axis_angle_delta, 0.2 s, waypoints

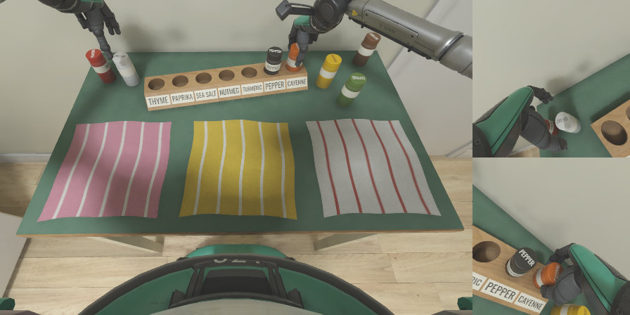R 671 -172 74, -1 0 -100, 100 9 -1, 37, tips 15 18 124, 23 70 126, 7 70 125, -10 43 56, -22 42 51. L 644 321 135, 0 0 -100, -99 -14 0, 83, tips 15 2 124, 24 -96 126, 7 -96 125, -10 -40 66, -21 -39 59. Base. Head 0 55. Camera 122 0 481, 47 0 -88, 0 -100 0

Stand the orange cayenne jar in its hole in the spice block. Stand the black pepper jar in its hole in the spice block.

right position: 0.0 0.0 -0.5; rotation: -0.19 -0.90 -0.39 0.1; gripper: 2.2; thumb: 0.2 2.0 -0.5; index: -0.1 -1.1 -0.3; middle: 0.0 -1.0 -0.4; ring: 0.0 0.0 0.0; little: 0.0 0.0 0.0
left position: 0.0 0.0 0.0; gripper: 8.3; index: 0.0 0.0 0.0; middle: 0.0 0.0 0.0; ring: 0.0 0.0 0.0; little: 0.1 0.0 -0.1
base: 0.0 0.0 0.0
